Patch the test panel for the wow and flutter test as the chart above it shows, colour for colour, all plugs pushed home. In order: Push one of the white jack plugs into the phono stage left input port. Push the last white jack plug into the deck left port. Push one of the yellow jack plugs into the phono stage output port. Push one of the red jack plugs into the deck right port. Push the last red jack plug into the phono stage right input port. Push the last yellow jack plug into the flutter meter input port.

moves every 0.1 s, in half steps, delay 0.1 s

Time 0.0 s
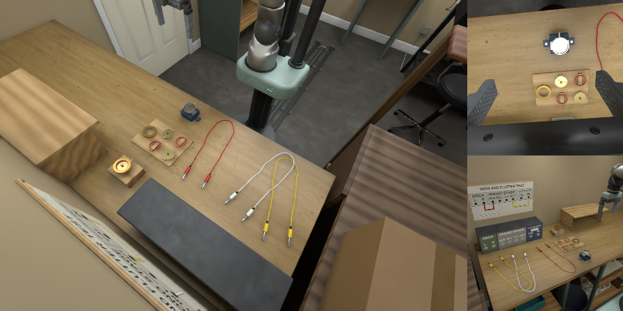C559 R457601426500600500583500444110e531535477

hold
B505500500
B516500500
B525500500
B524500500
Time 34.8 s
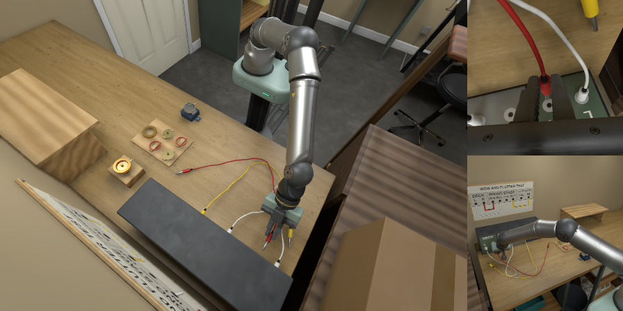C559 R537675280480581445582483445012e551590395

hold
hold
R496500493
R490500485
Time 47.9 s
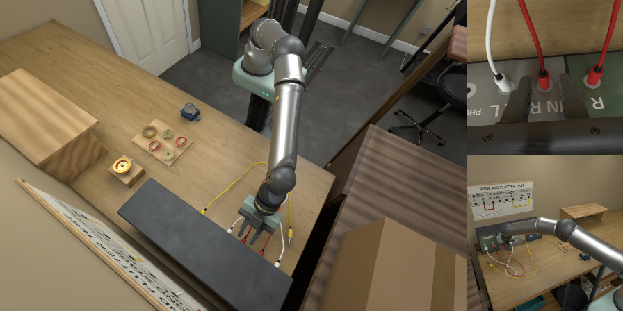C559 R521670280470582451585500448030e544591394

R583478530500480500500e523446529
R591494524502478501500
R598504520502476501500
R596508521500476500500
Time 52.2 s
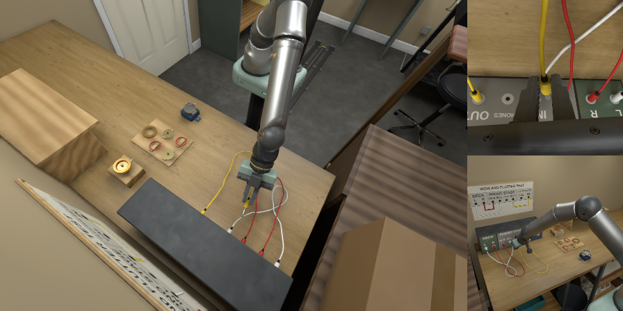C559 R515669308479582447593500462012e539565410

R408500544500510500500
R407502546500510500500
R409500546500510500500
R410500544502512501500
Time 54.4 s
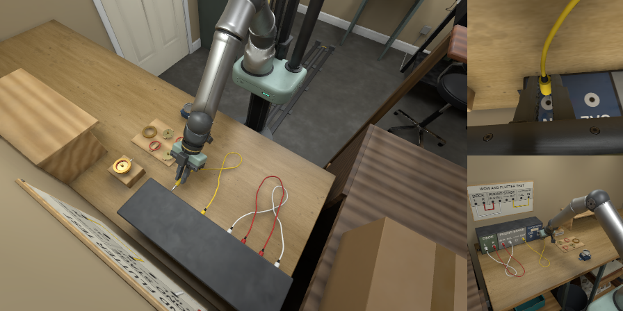C559 R462675326468582453583500445012e511567414

R488500482
R486498482
R487498480
R487502480
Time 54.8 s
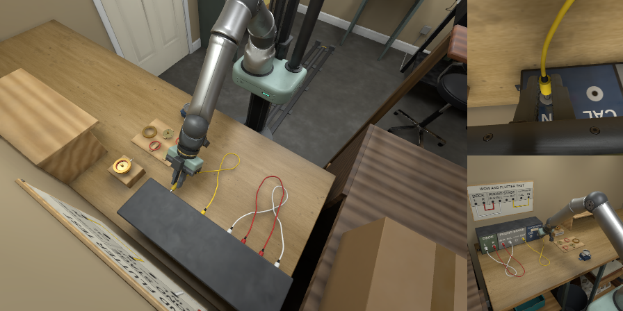C559 R459675321468582453583500445012e508571412

R487500480
R488500482
R487500480
R485500477
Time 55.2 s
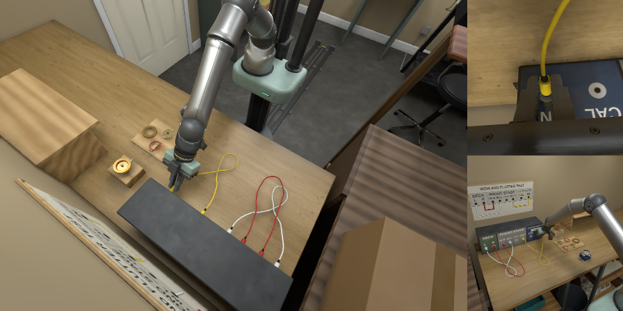C559 R457675318469583454583500445012e506573411

R485498477e486512496
R483498477
R487498480
hold
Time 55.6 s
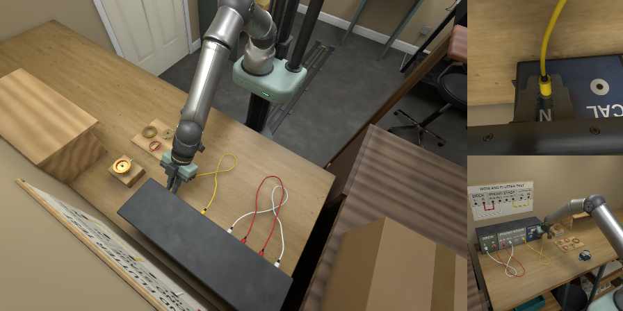C559 R456676317469584454583500445012e504574411

hold
hold
R494498492
R500498500
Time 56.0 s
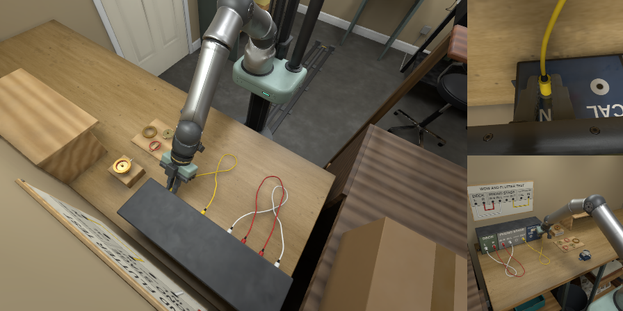C559 R456675316469583454583500445012e504574411

R501498502495500503500
hold
hold
R502500501500500500517
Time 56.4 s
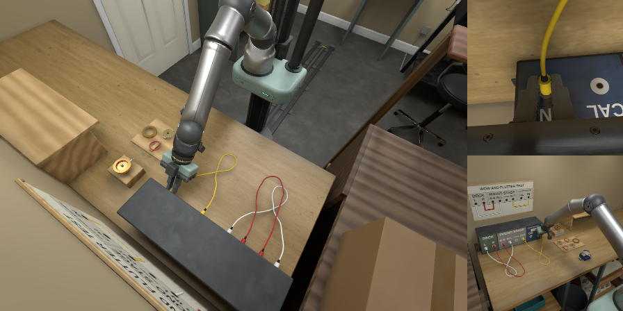C559 R456675316468582452583500445012e505573411

hold
hold
R500498500
hold
R500500500
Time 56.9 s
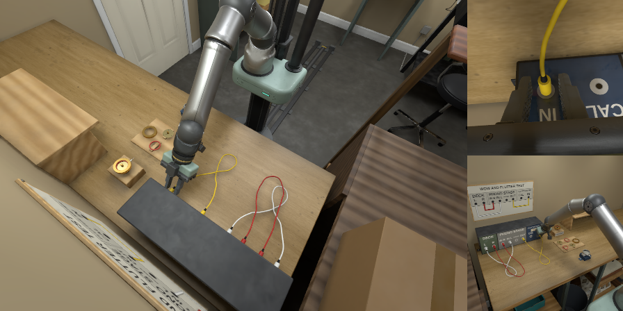C559 R456675317468582452583500445029e505573411

hold
hold
R506486510
R513468520
R524444535
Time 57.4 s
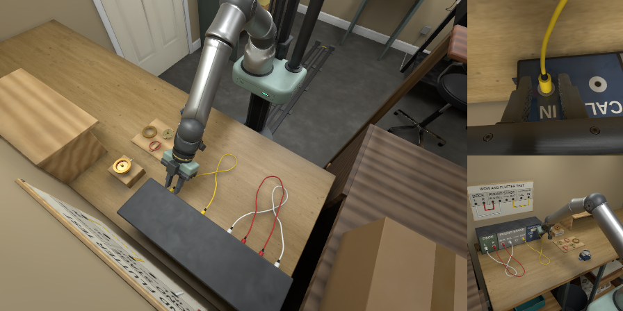C559 R458672319468582452583500445029e507570413

R533430548
R537426557
R538430562
R538434560
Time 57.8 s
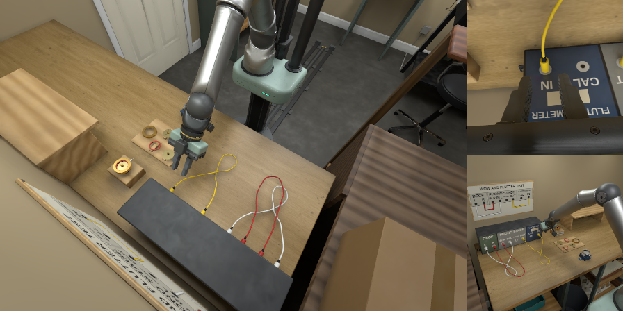C559 R465656331468582452583500445029e514555426

R535438555
R525456540
R516474525
R508490510
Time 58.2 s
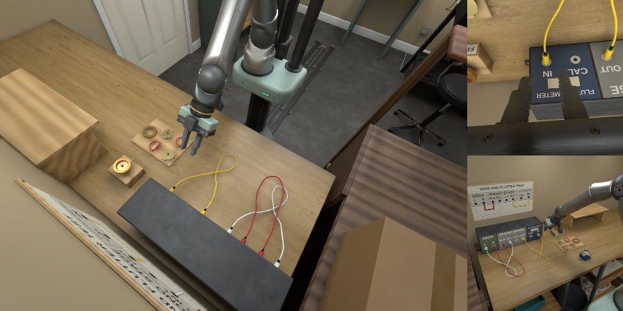C559 R472646340468582452583500445029e520546437

hold
hold
hold
hold
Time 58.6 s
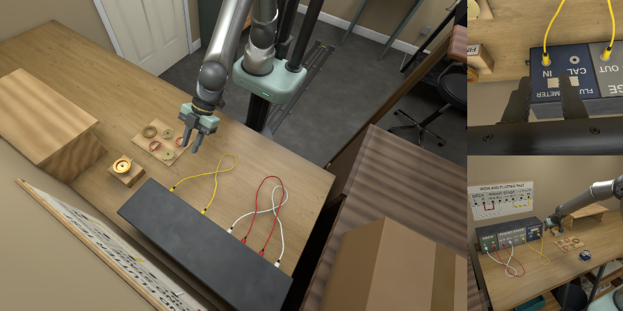C559 R472645340468582452583500445029e520546437

hold
hold
hold
hold
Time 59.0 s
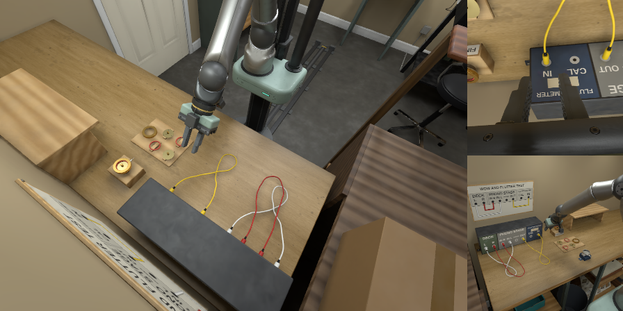C559 R472645340468582452583500445029e520546437

hold
hold
hold
hold
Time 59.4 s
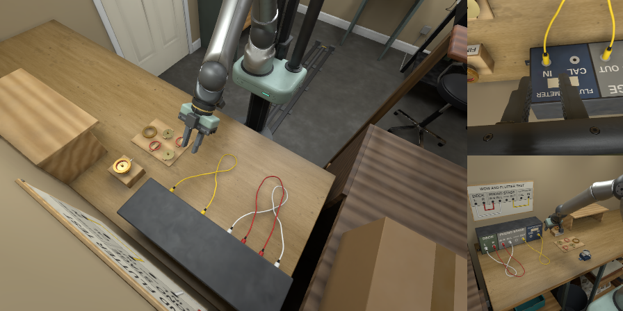C559 R472645340468582452583500445029e520546437

done
